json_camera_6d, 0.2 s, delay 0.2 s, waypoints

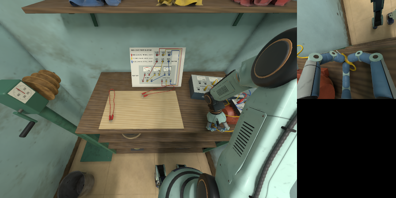R 433 190 629, 36 81 47, -59 -19 78, 11, tips 0 -13 131, 11 5 132, -13 6 132. Base. Camera 1521, 0 -60 -80
{"arm": {"position": [0.433, 0.190, 0.629], "rotation": [-0.718, 0.562, -0.410, -0.594, -0.188, 0.782], "gripper": 0.011, "thumb": [0.000, -0.013, 0.131], "index": [0.011, 0.005, 0.132], "middle": [-0.013, 0.006, 0.132]}, "base": [0.000, 0.000, 0.000]}

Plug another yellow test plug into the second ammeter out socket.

{"arm": {"position": [0.433, 0.191, 0.628], "rotation": [-0.718, 0.561, -0.413, -0.594, -0.185, 0.783], "gripper": 0.000, "thumb": [0.000, -0.010, 0.130], "index": [0.005, 0.002, 0.128], "middle": [-0.006, 0.003, 0.128]}, "base": [-0.001, 0.000, 0.000]}
